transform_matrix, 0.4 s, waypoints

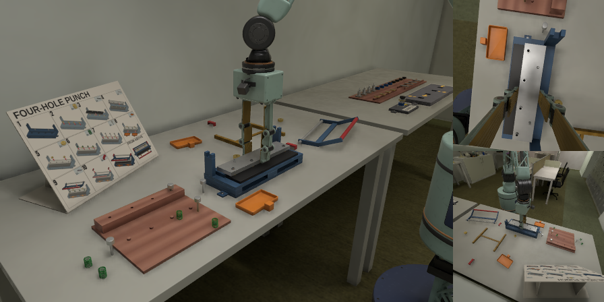R 445 -527 71, 0 0 -100, 0 -100 0, 55. Base. Camera 1211 102 486, -66 -65 -39, -70 71 0
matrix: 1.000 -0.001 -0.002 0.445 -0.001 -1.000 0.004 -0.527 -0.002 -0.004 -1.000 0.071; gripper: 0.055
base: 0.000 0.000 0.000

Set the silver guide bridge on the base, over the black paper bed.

matrix: 1.000 -0.002 -0.001 0.445 -0.002 -1.000 0.002 -0.526 -0.001 -0.002 -1.000 0.071; gripper: 0.070
